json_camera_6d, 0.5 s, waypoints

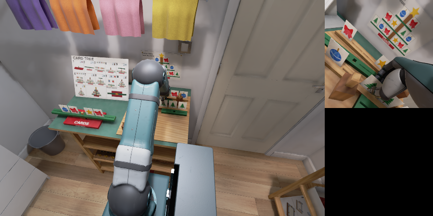R 8 -47 1045, 0 68 73, 17 -72 67, 18, tips 15 30 124, 21 63 126, 4 63 125. Base. Head -80 47. Camera 1650, 0 -68 -73
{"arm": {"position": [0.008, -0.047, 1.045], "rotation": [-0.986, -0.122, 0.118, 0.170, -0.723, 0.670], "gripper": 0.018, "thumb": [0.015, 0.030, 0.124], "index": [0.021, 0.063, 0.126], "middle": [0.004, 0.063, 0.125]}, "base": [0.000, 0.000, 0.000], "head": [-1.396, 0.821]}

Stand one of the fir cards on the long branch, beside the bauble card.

{"arm": {"position": [0.008, -0.047, 1.044], "rotation": [-0.985, -0.122, 0.120, 0.171, -0.723, 0.670], "gripper": 0.001, "thumb": [0.015, 0.037, 0.125], "index": [0.021, 0.052, 0.126], "middle": [0.004, 0.053, 0.125]}, "base": [0.000, 0.000, 0.000], "head": [-1.396, 0.821]}
